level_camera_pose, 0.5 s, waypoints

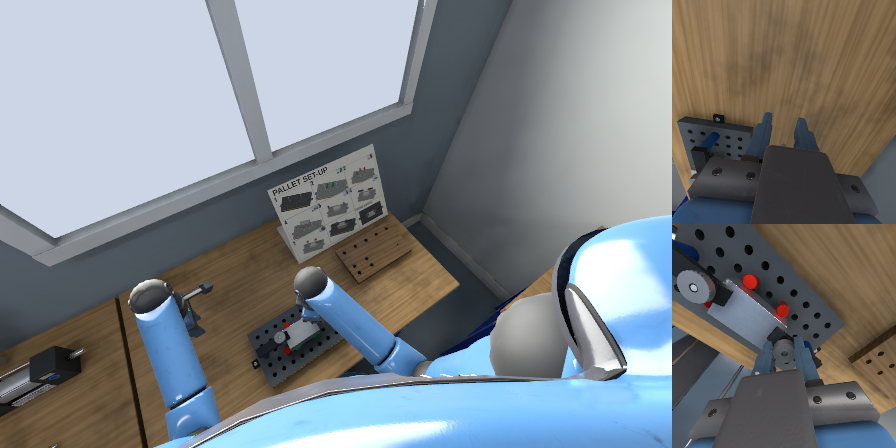R -57 794 238, 0 100 0, 9 0 100, 29. L -390 780 199, 0 100 -1, -55 1 84, 34. Base. Camera 901, 0 82 57, 100 0 0
R486699310500600500509500600029 L403695300500600499445501584034 B500500500

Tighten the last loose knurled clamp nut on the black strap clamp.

R486698309500600500593500536000
